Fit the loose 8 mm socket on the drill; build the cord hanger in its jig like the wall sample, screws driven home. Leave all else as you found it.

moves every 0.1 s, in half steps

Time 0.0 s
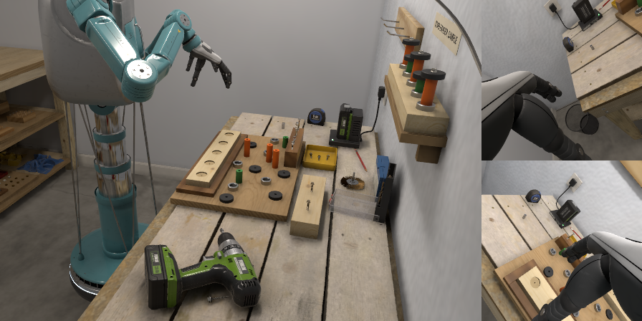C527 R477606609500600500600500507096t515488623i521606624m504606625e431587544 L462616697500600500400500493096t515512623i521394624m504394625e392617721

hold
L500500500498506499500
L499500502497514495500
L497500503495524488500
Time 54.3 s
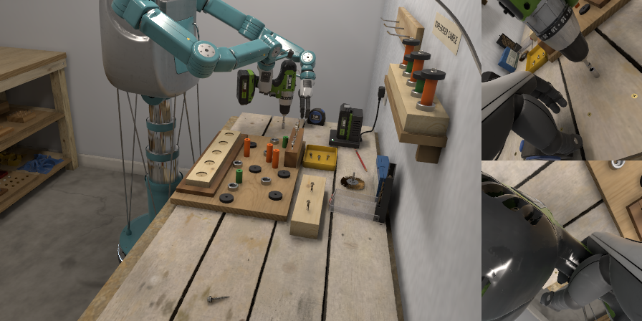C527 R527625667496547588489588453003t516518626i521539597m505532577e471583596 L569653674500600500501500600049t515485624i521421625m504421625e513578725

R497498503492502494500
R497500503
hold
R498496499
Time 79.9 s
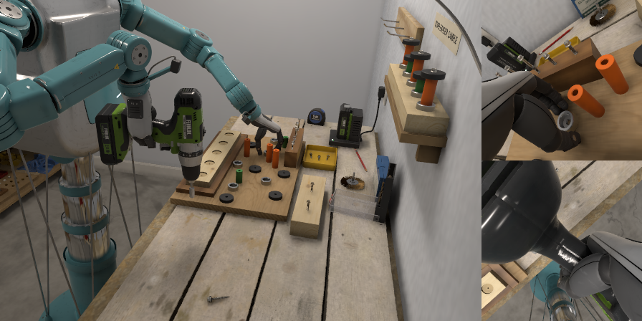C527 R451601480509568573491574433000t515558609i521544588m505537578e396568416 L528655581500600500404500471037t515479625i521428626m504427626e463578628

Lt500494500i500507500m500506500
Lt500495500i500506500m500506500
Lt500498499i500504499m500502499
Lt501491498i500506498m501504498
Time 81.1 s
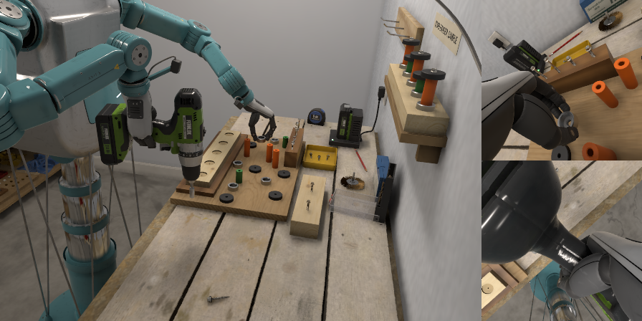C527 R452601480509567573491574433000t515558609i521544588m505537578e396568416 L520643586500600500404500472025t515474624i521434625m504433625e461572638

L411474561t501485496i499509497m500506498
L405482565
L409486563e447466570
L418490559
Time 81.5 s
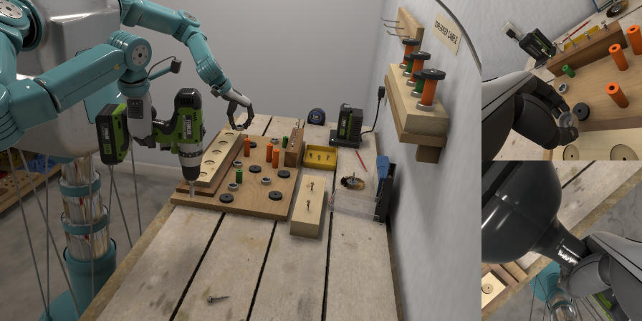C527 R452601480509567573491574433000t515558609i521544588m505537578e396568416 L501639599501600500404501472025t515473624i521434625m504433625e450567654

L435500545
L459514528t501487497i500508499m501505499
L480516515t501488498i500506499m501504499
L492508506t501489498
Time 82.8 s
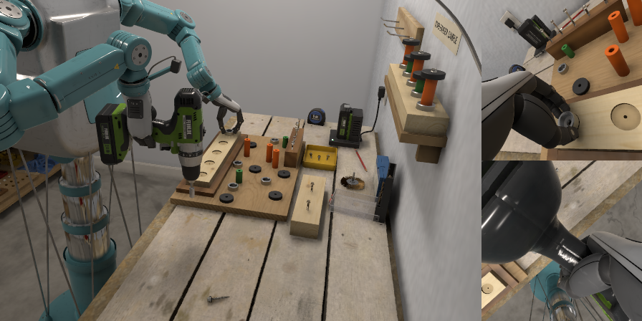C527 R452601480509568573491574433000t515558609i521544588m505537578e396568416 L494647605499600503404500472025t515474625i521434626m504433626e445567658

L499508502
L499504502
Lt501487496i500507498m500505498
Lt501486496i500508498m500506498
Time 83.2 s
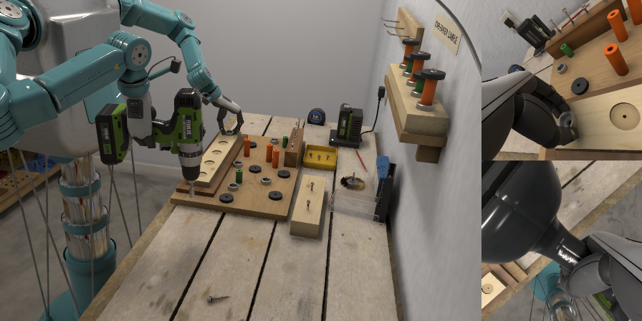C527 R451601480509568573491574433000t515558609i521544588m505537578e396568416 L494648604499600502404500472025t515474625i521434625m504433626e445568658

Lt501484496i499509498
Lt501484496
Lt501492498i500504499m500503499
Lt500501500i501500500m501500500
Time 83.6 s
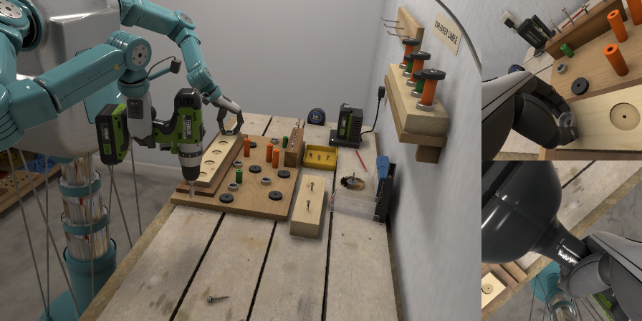C527 R451601480509568573491574433000t515558609i521544588m505537578e396568416 L494648604499600503404500472025t515474624i521434625m504433626e445568658

Li500499500m500499500
Lt500501500i500498500m500498500
Lt500501500i500497500m500497500
Lt500503500i500496500m500497500
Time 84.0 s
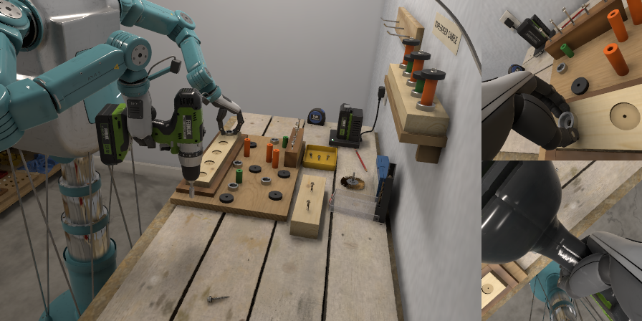C527 R451601480509568573491574433000t515558609i521544588m505537578e396568416 L494648604499600503404500472028t515476624i521433625m504431626e445568658

Lt500508500i500490500m500493500
Lt500509500i500489500
Lt500509500i500489500m500494500
Lt500506500
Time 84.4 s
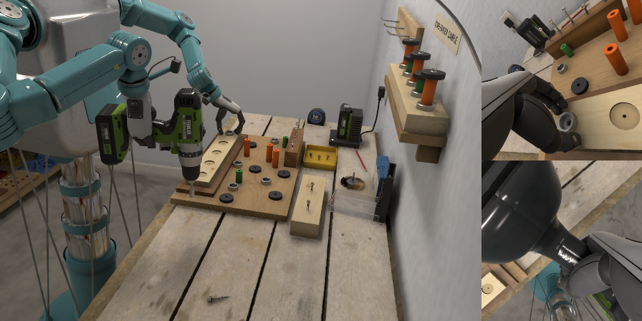C527 R451601480509568573491574433000t515558609i521544588m505537578e396568416 L494648604499600503404500472044t515483624i521423625m504425625e445568658

L499496502i499495500
L502482501t501502500i499498501
L517466504t500498500i500499500
L537456505t501491499i500505500m500503499
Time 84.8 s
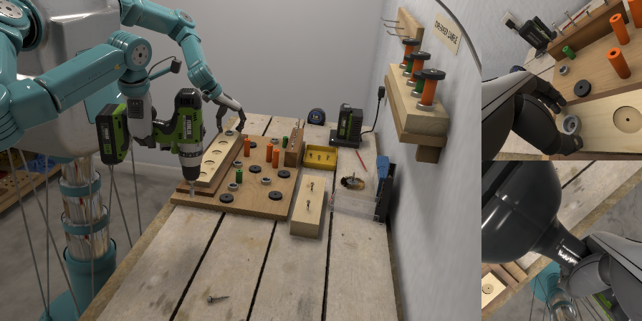C527 R452601480509568573491574433000t515558609i521544588m505537578e396568416 L495644605499600503404500471050t515486624i521419625m504423625e445566658

L563464505498500499500t500497500i500502500m500501500
L587482507t500498500m500501500
L602498509498500499500t500494500i500505500m500502500e535500470
L605504508t500499500i500501500m500501500e538504464
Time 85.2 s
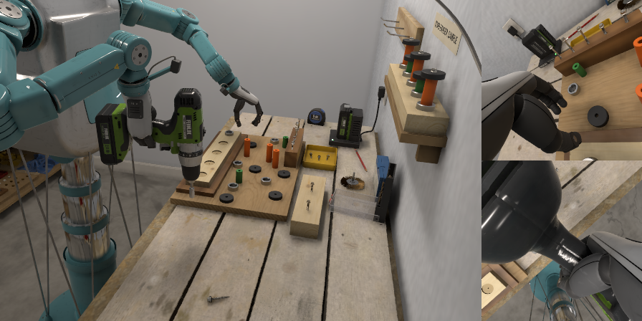C527 R451601480509568573491574433000t515558609i521544588m505537578e396568416 L510640606499600502404500471044t516482624i521422625m504424625e450565655

L599504506498500499500t500501500i500502500m500499500e537506461
L587504507497500497500e535506461
L570504506e527506468
L547504505
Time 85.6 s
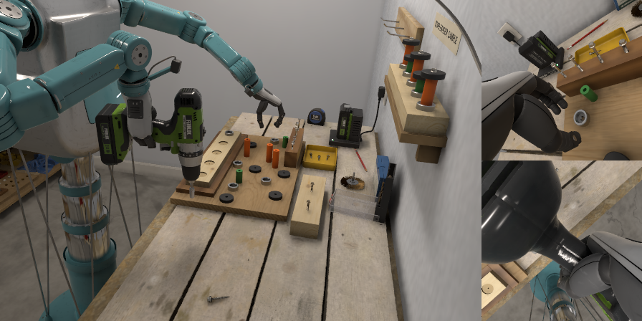C527 R452601480509568573491574433000t515558609i521544588m505537578e396568416 L531641607499600500404500471042t515481624i521424625m504424625e457566647

L527502502
hold
hold
L499500502
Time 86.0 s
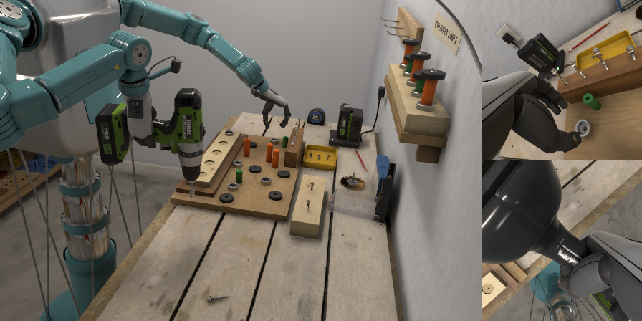C527 R452601480509568573491574433000t515558609i521544588m505537578e396568416 L535641607500600500404500471042t515481624i521424625m504424625e458567645

hold
hold
L499506502
L499516502
L502530501
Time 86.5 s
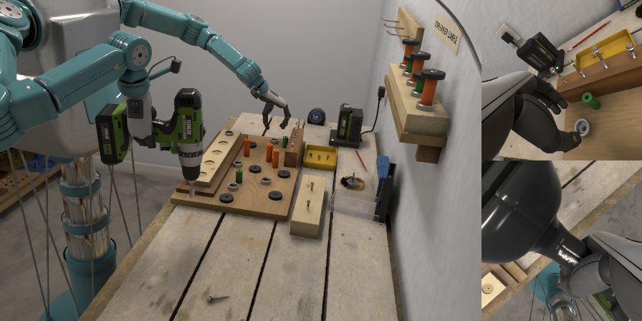C527 R452601480509568573491574433000t515558609i521544588m505537578e396568416 L535643607500600500404500472042t515481624i521424625m504424625e458568644

L502540501
L500546500
L500544503
L499534502
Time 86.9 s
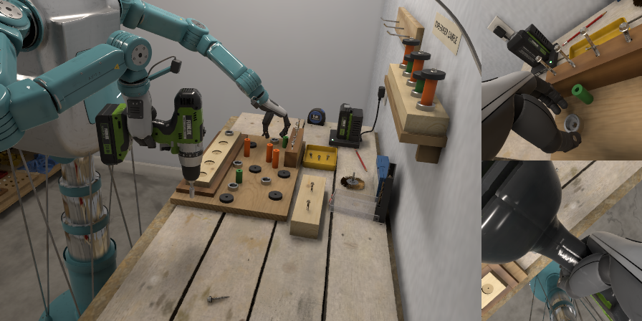C527 R452601480509568573491574433000t515558609i521544588m505537578e396568416 L535652607500600500404500471042t515481624i521424625m504424625e459572641

L499522502
L500512500
hold
hold
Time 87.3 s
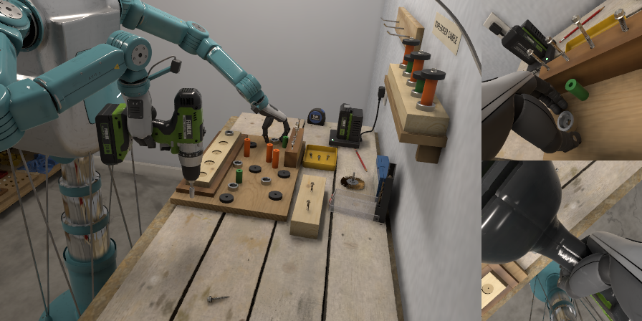C527 R452601480509568573491574433000t515558609i521544588m505537578e396568416 L535655607500600500404500471042t515481624i521424625m504424625e459574640

hold
Lt500495500i500506500m500505500
Lt500490500i500511500m500511500
Lt500498500i500502500m500501500
Lt500492499i500504499m500502499
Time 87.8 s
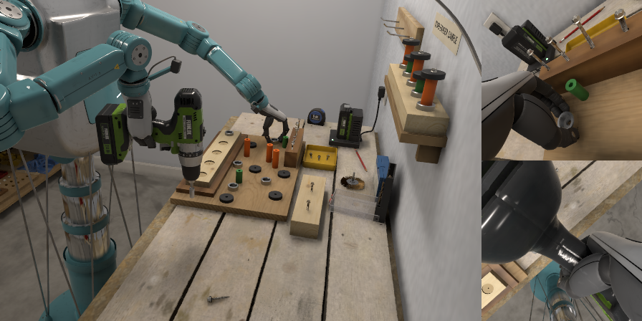C527 R452601480509568573491574433000t515558609i521544588m505537578e396568416 L535655607500600500404500471029t515475624i521432626m504431625e459574640

Lt500502500i500504500m500504500
Lt500498500i500504500m500503500
Lt500493498i500506498m500503499
Lt501484496i500508497m500502498
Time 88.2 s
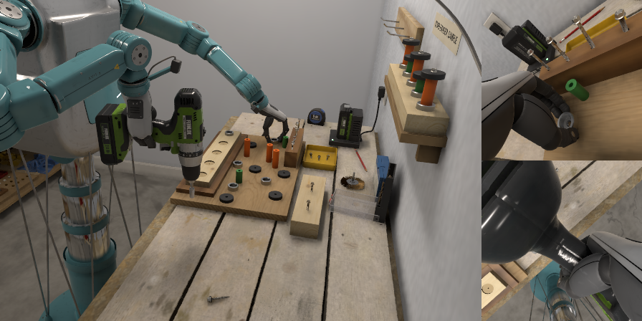C527 R452601480509568573491574433000t515558609i521544588m505537578e396568416 L535655607500600500404500471027t515475624i521434625m504432625e459574640

L497492500m500503499
L493480499i500508498m500504499
L481470492m500505499
L458464481i499509498
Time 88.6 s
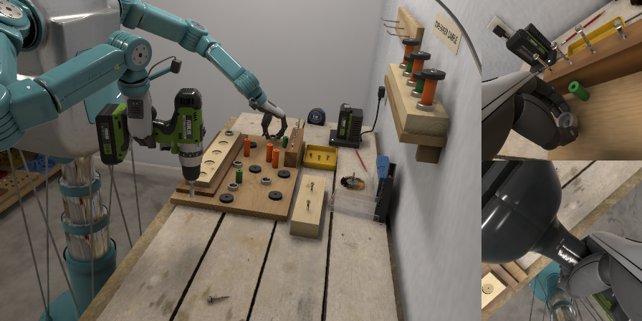C527 R452601480509568573491574433000t515558609i521544588m505537578e396568416 L533651606500600500404500471025t515473623i522434625m504432625e458572642

L438466472e485480531
L418474464
L409482459
L406486457
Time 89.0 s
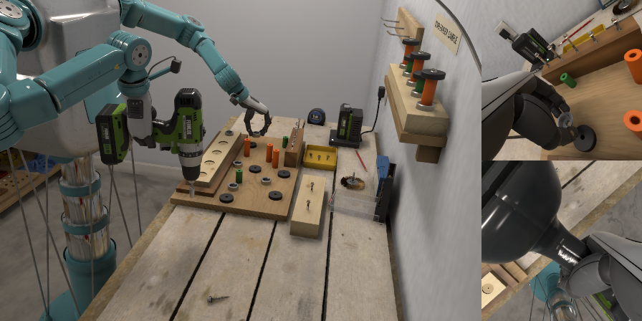C527 R452601480509568573491574433000t515558609i521544588m505537578e396568416 L518646599501600500404501471025t515473624i521434625m504432625e454570648

L406486457
L406486457
L412486459e498506499
L420488462
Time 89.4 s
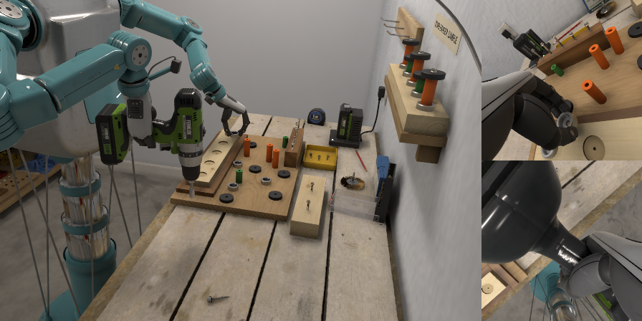C527 R452601480509568573491574433000t515558609i521544588m505537578e396568416 L499643590501600500404501471025t515473624i521434625m504432625e452572649

L436490471
L454494480
L476496488
L489498494
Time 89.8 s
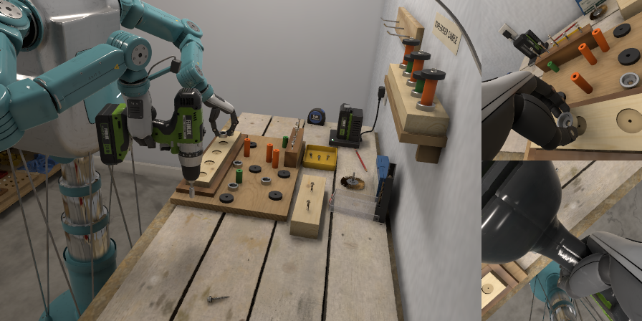C527 R452601480509568573491574433000t515558609i521544588m505537578e396568416 L489641585501600500404501471025t515473624i521434625m504432625e452574648

L497500500
L499500502499500502500
hold
hold
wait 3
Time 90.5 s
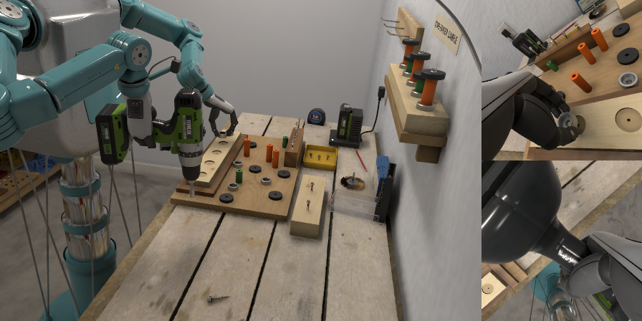C527 R452601480509568573491574433000t515558609i521544588m505537578e396568416 L489641585500600500404500471025t515473624i521434625m504432625e452574648

L500500503
hold
hold
hold
L501508496504500498500
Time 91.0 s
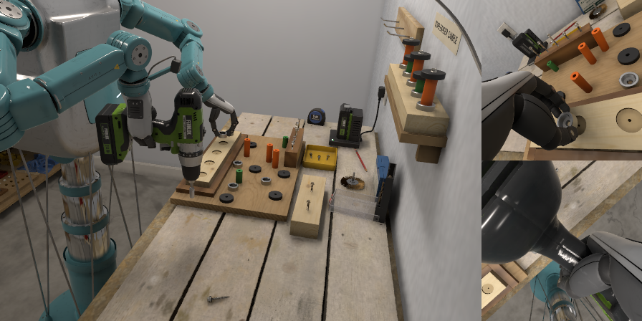C527 R452601480509568573491574433000t515558609i521544588m505537578e396568416 L489641585500600500404500471025t515473624i521434625m504432625e452573648

L504516493505500497500
L501520496504500498500
L500520500
L499518502
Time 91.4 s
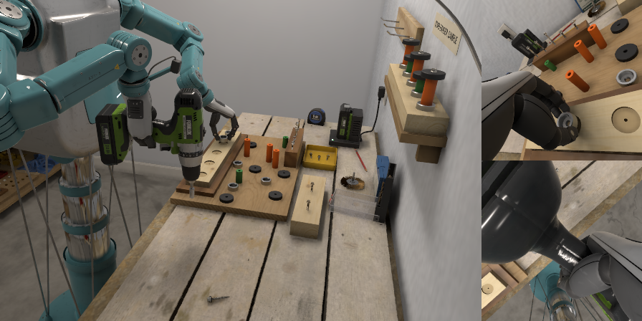C527 R452601480509568573491574433000t515558609i521544588m505537578e396568416 L490645584501600503404502471025t515473624i521434625m504432625e453576645

L497514500
L499510502
L500508500
hold
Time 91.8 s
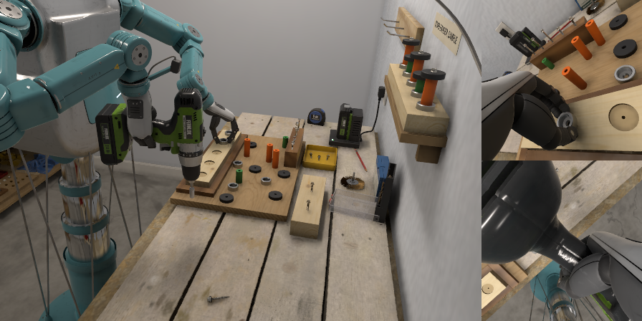C527 R452601480509568573491574433000t515558609i521544588m505537578e396568416 L490648584501600503404502471025t515473624i521434625m504432625e453577645

hold
Lt503487497m500506498
hold
hold
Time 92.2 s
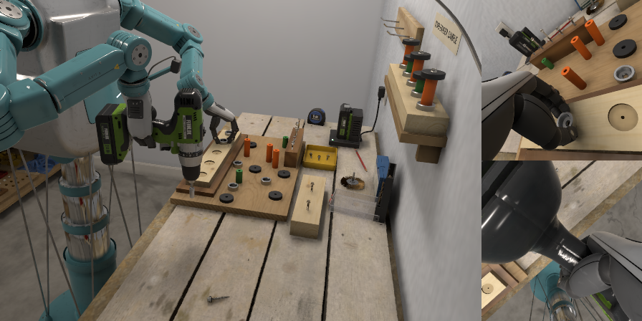C527 R452601480509568573491574433000t515558609i521544588m505537578e396568416 L490648584501600503404502471024t515473624i521434625m504432625e453577645

Lt501493499i500504499m500503499
Lt499500500i500501500m500499500
Lt499501500i500499500
Lt499502500i500498500m500498500
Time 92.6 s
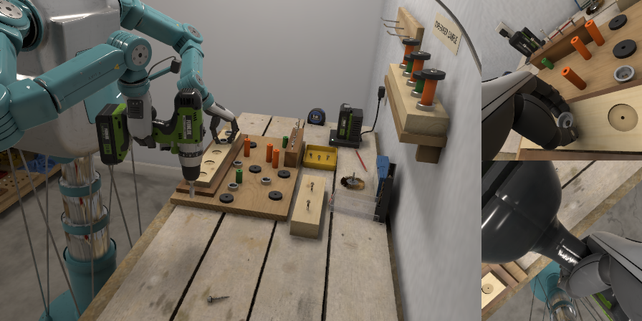C527 R452601480509568573491574433000t515558609i521544588m505537578e396568416 L490648584501600503404502471027t515474624i521433625m504431625e453577645

Lt500502500i500498500m500498500
Lt500503500i500498500m500497500
Lt500505500i500497500m500497500
Lt500505500
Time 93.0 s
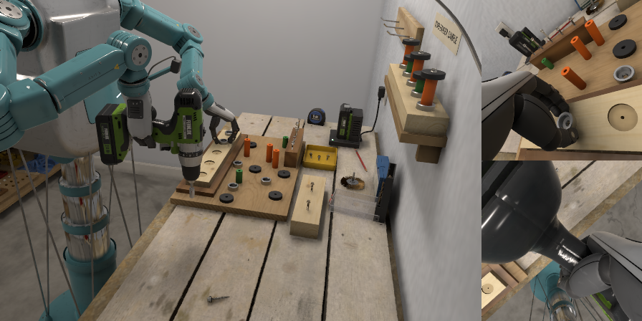C527 R452601480509568573491574433000t515558609i521544588m505537578e396568416 L490648584501600503404502471031t515476624i521431625m503428625e453577645

Lt500505500
hold
L499498502500506500500i500499500
L500494500500514500500
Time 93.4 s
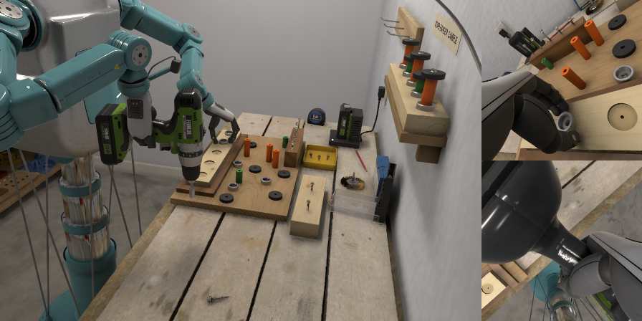C527 R452601480509568573491574433000t515558609i521544588m505537578e396568416 L489648584501600503404502473037t515480623i521429625m503427625e453577645

L503486497500528500500t500500501i500498500
L505480491500542500500e497468523
L508480484499552502500e498464524
L511484478499558502500i500499500e498466522
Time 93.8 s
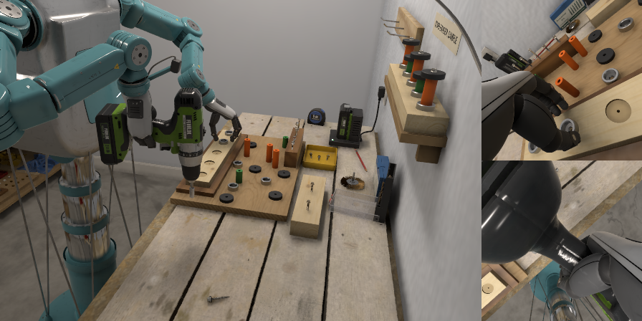C527 R452601480509568573491574433000t515558609i521544588m505537578e396568416 L491644582501600503400501500038t515480624i521427625m503427625e452572649

L512488473499562502500m501499500e499470517
L513490472499564502500e501472511
L513494472499564502500e505474507
L514496470497564500500e511476499
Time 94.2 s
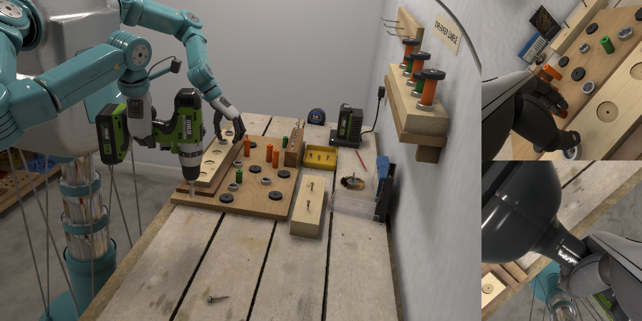C527 R452601480509568573491574433000t515558609i521544588m505537578e396568416 L493643576501600502411500545039t515480624i521426625m504426625e453566652

L513498469499564502500e520474491
L513498469499564502500e528468482
L513496472500562500500
L512496473500558500500
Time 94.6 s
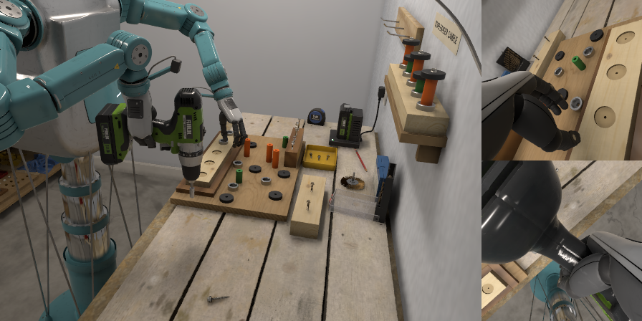C527 R452601480509568573491574433000t515558609i521544588m505537578e396568416 L496642570501600501440499580039t515480624i521426625m504426625e458559648

L510498475499554502500
L512496479499548502500e537464458
L512496482500544500500e519494474
L508498481500544500500e507528482
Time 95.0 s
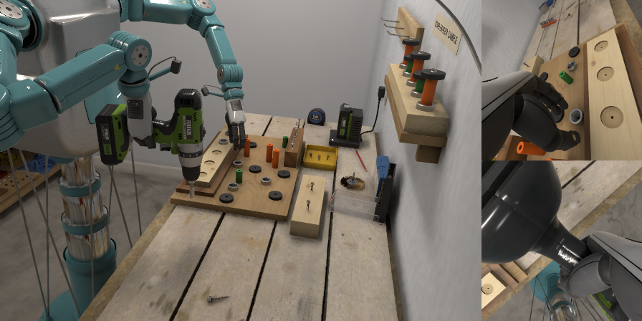C527 R452601480509568573491574433000t515558609i521544588m505537578e396568416 L499642565501600501471499596039t515480624i521426625m504426625e465553640

L508498478499548502500e505542478
L506498477499550502500
L505498478499542502500
L504498485498528499500
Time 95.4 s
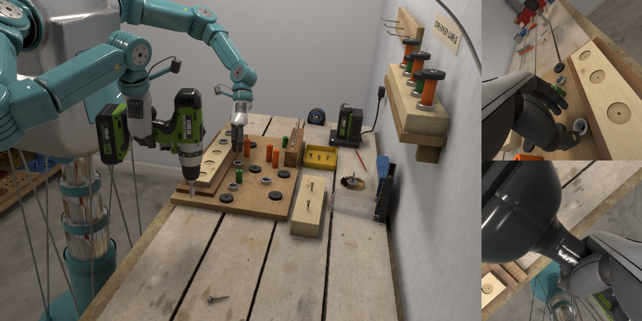C527 R452601480509568573491574433000t515558609i521544588m505537578e396568416 L501641560500600500504500600039t515480624i521426625m504426625e467561635

L499500494498514499500
hold
L499500502
hold
hold
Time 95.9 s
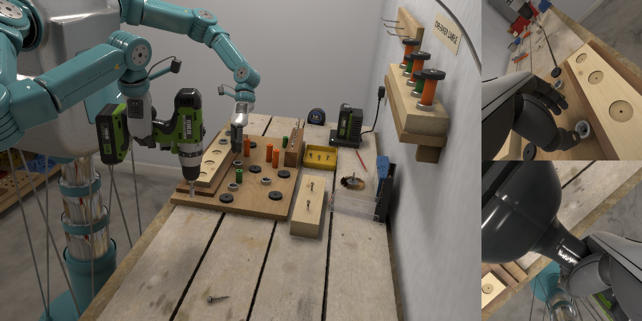C527 R452601480509568573491574433000t515558609i521544588m505537578e396568416 L501641559500600500510500600039t515480624i521426625m504426625e467562633

L499506502
L500516500
L502530501
L502540501
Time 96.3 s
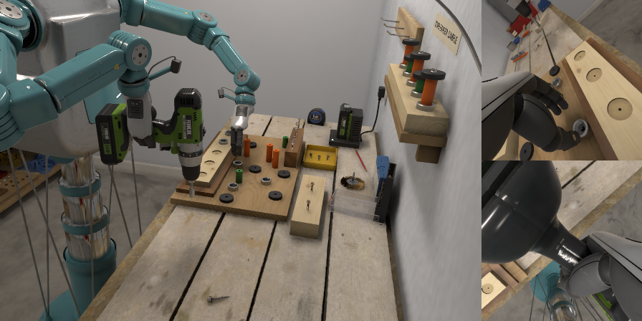C527 R452601480509568573491574433000t515558609i521544588m505537578e396568416 L501644559500600500510500600039t515480624i521426625m504426625e467564632

L500546500
L500544500500500500500
L500534500
L499522502
